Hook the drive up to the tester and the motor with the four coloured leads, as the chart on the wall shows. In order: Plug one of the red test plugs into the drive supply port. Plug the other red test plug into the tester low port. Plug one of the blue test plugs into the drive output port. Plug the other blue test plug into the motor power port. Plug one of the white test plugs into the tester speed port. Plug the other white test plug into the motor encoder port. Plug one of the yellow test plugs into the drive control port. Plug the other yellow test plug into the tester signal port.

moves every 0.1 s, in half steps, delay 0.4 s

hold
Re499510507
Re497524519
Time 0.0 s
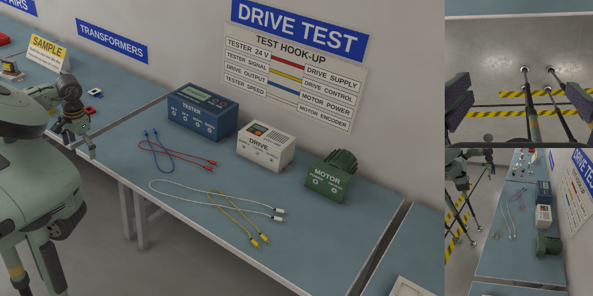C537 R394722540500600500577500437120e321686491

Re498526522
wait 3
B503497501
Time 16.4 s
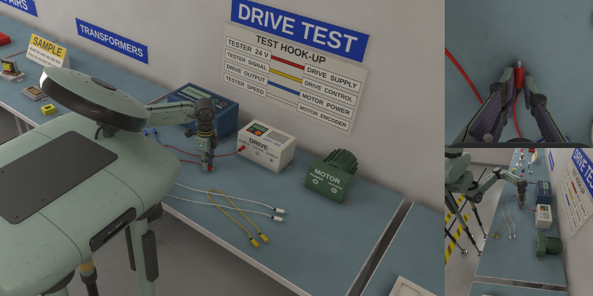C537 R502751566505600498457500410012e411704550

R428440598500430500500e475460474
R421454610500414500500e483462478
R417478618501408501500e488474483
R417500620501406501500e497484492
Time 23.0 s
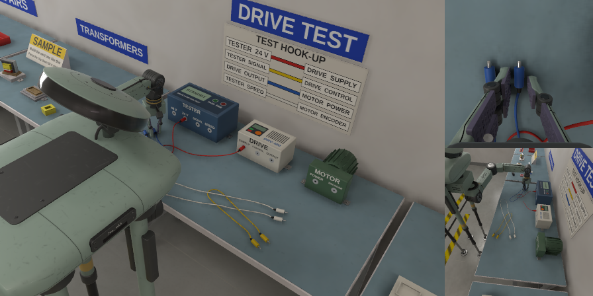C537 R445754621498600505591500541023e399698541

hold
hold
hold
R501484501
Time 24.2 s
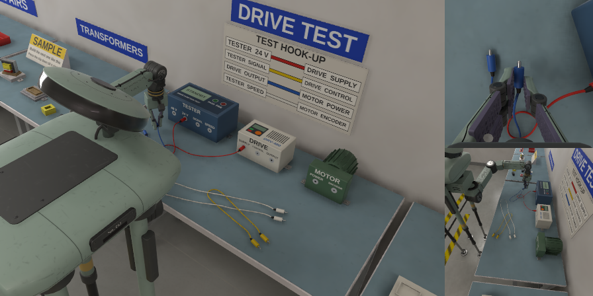C537 R451740617498600505592500538012e401690540

R610482429497532500500e531486514
R609496430499532499500e533492518
R610500429499532499500e539500523
R610502426499532499500e547522537
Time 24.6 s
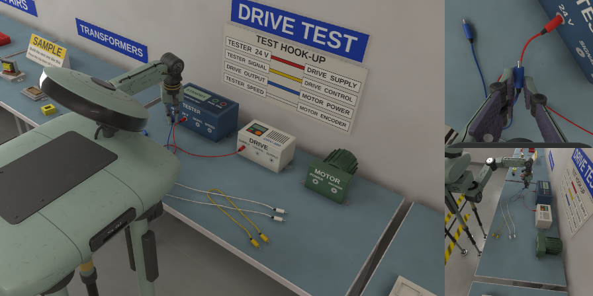C537 R472728604498600506598500518012e407683540

R609500427499532499500
R609500430499532499500
R610500429499532499500e571496527
R608502429500532500500e575492523
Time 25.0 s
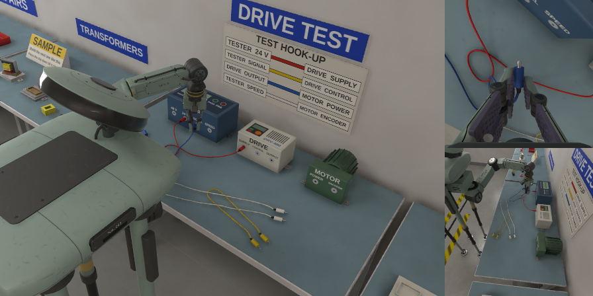C537 R494727589500600506600500495012e415683546

R610502429500534500500e585494521
R609508430499532499500e588498518
R613518431499532499500e595504517
R609534441500530497500e598516517
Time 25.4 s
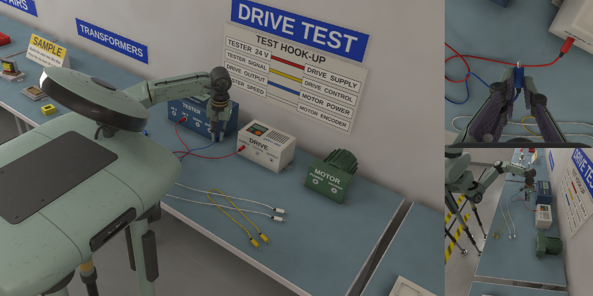C537 R518727573501600505596500472012e430683552

R607550453501528499500e595526514
R589558474500522500500e579530510
R566554494499516499500e560530507
R540542505
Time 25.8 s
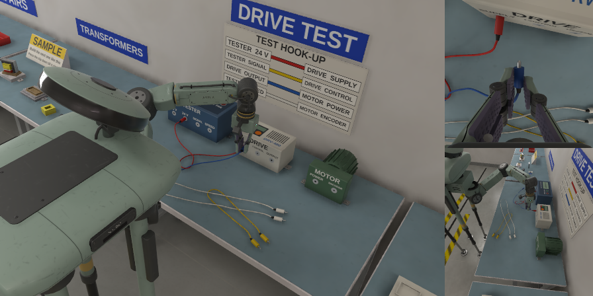C537 R541731560502600504587500450012e450684555

R520528508
R506512506501500499500
hold
hold
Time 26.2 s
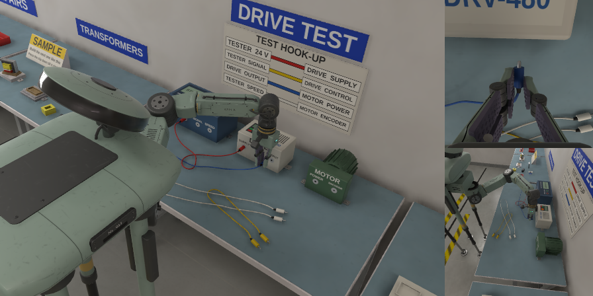C537 R555742556502600503580500440012e464690557

hold
hold
R504500507
R512500514
R513500515
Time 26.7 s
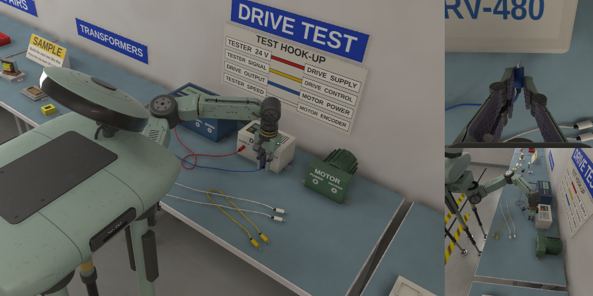C537 R556743557503600504580500440012e464691557

R512500517
R513500518
R515500520501500499500
R515500520503500497500
R516500521506500497500
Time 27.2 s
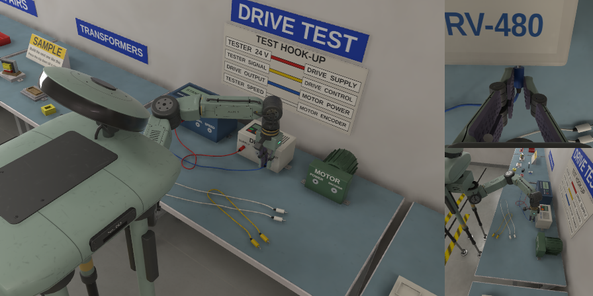C537 R558743560503600504580500440012e467692557

R516500521
hold
R506500508
R501498501501500496500e490492499
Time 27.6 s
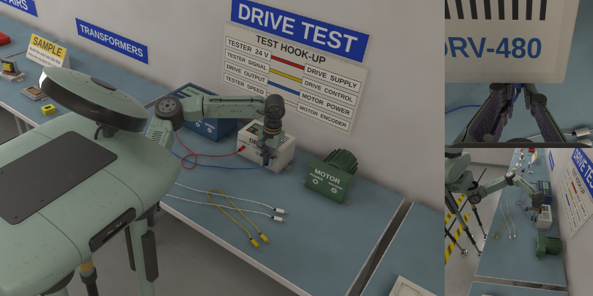C537 R560744562502600503580500440012e469693557

R499498499500500497500
R499498499
R499498499500500500500
hold
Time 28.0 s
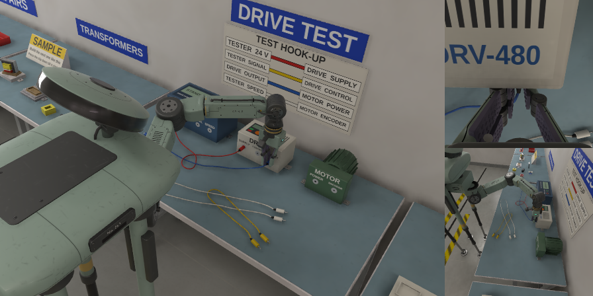C537 R560744563502600504580501440012e469692557

hold
R499498499500500500511
hold
hold
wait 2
